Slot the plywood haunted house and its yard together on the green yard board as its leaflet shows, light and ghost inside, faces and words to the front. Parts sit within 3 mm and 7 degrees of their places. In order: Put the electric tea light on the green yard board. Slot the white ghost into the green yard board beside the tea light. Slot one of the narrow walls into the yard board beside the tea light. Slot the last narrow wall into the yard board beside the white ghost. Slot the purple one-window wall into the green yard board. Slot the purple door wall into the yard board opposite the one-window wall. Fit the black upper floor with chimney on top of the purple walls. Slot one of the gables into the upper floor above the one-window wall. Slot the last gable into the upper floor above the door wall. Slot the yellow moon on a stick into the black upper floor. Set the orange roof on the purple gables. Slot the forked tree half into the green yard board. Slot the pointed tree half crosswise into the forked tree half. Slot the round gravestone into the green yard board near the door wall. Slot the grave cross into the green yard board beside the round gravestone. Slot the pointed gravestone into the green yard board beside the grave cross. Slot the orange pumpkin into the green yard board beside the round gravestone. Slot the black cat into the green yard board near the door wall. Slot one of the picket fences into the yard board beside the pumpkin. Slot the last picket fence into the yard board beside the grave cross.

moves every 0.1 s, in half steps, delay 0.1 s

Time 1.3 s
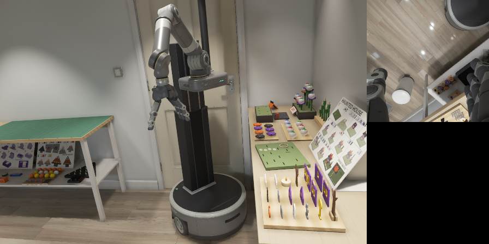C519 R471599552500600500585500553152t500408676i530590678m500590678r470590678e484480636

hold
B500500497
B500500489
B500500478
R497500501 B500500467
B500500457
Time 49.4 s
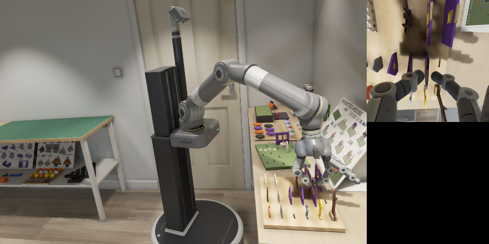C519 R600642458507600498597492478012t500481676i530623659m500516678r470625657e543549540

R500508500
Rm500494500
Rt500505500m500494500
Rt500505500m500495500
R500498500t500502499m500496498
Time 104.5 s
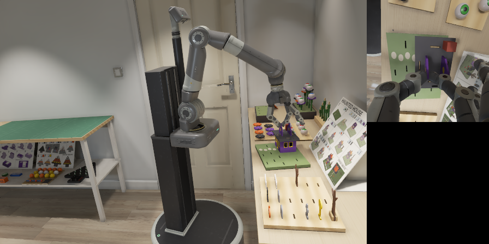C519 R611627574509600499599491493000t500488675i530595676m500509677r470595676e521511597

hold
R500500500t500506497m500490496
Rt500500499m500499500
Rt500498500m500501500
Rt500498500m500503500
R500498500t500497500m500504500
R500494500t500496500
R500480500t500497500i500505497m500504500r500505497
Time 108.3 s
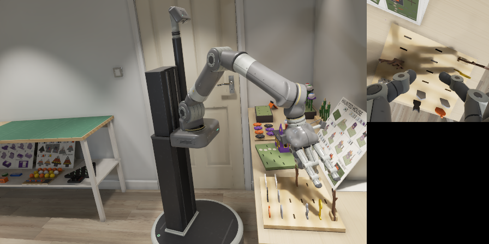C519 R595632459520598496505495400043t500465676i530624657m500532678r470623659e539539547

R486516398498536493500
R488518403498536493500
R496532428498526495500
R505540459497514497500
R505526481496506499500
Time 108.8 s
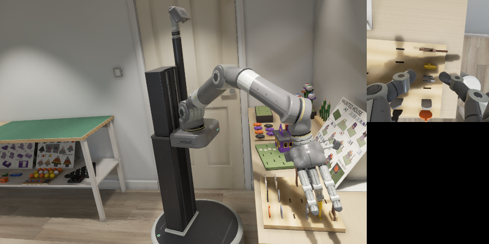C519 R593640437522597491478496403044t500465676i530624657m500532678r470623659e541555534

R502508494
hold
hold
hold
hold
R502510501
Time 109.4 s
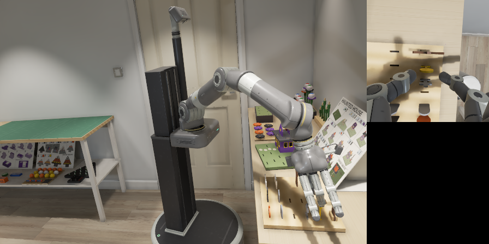C519 R593641437522597490477495403044t500465676i530624657m500532678r470623659e541556534

R506522500501502498500
R507526498
R505522498500500500500
R504512501
hold
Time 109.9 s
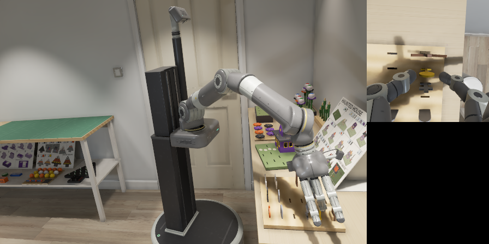C519 R595646436523597490477495403044t500465676i530624657m500532678r470623659e542558533

R500500500
hold
hold
hold
R500502500t500504500m500495500r500502498
R502506501
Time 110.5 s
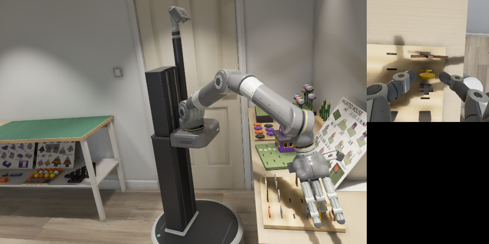C519 R595646436523597490477495403043t500465676i530624657m500532678r470623659e542558533

Rt500504500m500495500
Rt500504500m500495500
Rt500504500m500495500
Rt500504500m500495500
Rt500504500m500495500
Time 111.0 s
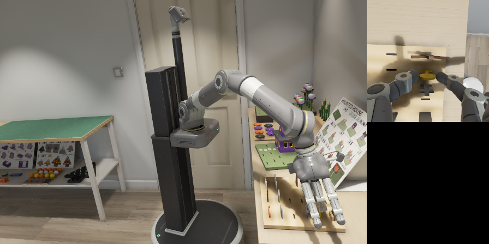C519 R595647437523597490477495403031t500471675i530624657m500525678r470622660e542558533

R500500500t500501500i500499501m500497499
Rt500503499i500494505m500493497r500499500
R500500500i500493506r500496503
R500494500t500505499i500492506m500493498r500495504
R500486500i500492506r500497502
R500476500i500492506r500499501
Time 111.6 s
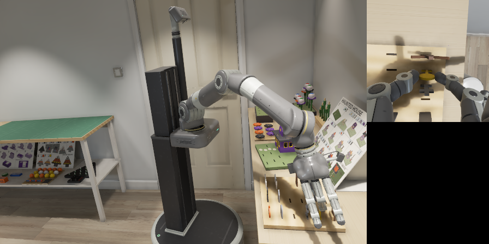C519 R595646436523597490477495403028t500472676i530617663m500523678r470613666e542558533

R499468502i500492505
R498452506500498500500i500492505
R497438514500494500500i500492505r500501499
R505450549500480500500
R515472588502464501500
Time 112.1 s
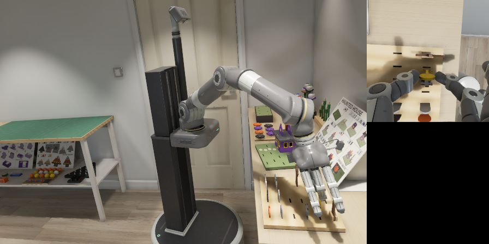C519 R594634439523597490480495402028t500472676i530605671m500523678r470612667e540550537

R521482605502458501500r500498501
R520486604500456500500r500497502
R520486604502456501500r500496502
R521486605501456503500r500496502
R521486605501456503500
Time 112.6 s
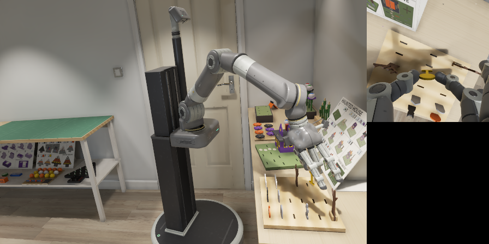C519 R600629467525597500521494402028t500472676i530603672m500523678r470608669e536534552

R520486604502456501500r500495503
R520486602502456501500
R521486605502456501500
R523486606504456501500
R522486603501456503500
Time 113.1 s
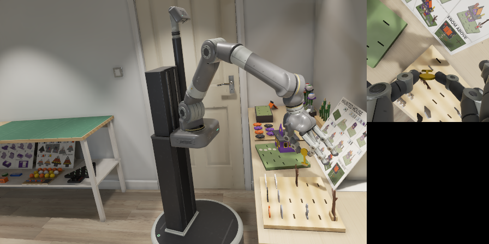C519 R606626494523597508555494417028t500472676i530603672m500523678r470603672e533526562

R522486603501456503500
R521486605502456501500
R521486605502456501500
R522486603502458501500
R522486603502458501500
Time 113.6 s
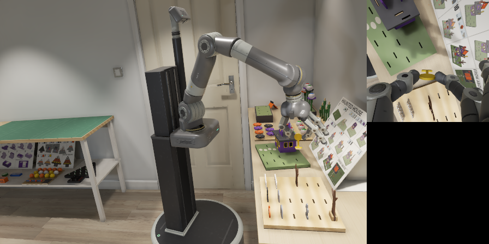C519 R612622526516597518587494451028t500472676i530603672m500523678r470603673e531519574

R521486605502456501500
R522486603502456501500
R520490598502460501500
R513512572500472500500
R506534541500486500500
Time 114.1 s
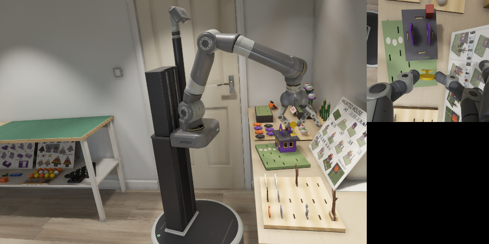C519 R618619551509597523599495486028t500472676i530603672m500523678r470603673e531517580

R502530516502496501500
R501516503
hold
hold
hold
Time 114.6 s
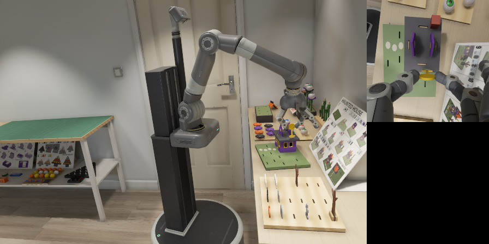C519 R619624557507597524600495492028t500472676i530603672m500523678r470603673e533518580

R501504498500500504500
R501506498501500509500
R503508499
hold
R500504500500500500500
R500506500
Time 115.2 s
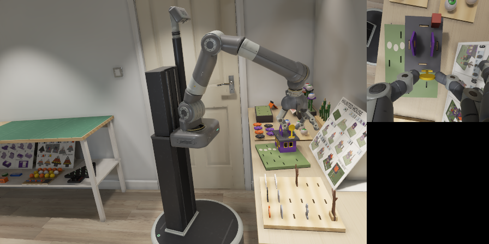C519 R619626557503597524600499492028t500472676i530603672m500523678r470603673e535519579

R500506500
R500504500
hold
hold
hold
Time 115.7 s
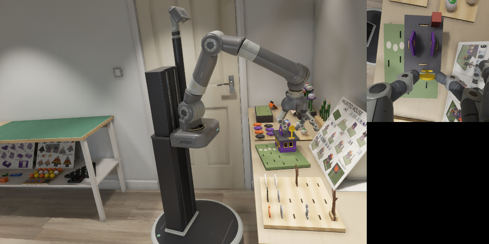C519 R619627556503597524600499492028t500472676i530603672m500523678r470603673e535519578

R500502500
R500506500
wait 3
Rt500502499m500497499
Rt500500499m500499500
Rt500498500m500502500
Rt500497500m500503500
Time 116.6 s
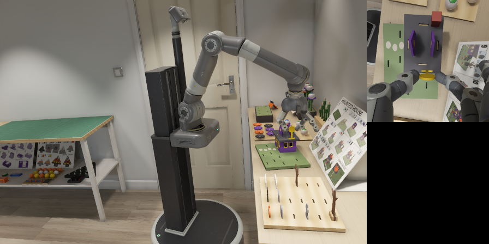C519 R619628557503597524600499492029t500471676i530603672m500524678r470603673e536519578

Rt500496500m500504500
Rt500492500i500506496m500509500r500506496
Rt500487500i500514491m500514500r500514491
Rt500490500i500516489r500516489
Ri500513490m500508500r500514490
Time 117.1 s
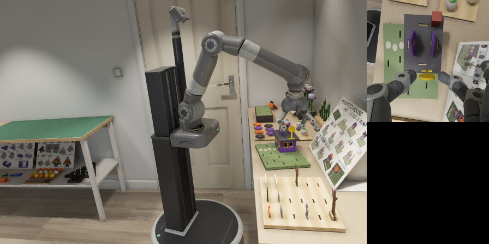C519 R619628557503597524600499492050t500462676i530612667m500535678r470611667e536519578

Ri500509493r500509493
Ri500506495r500506495
hold
Rr500502498
R500498500i500501499
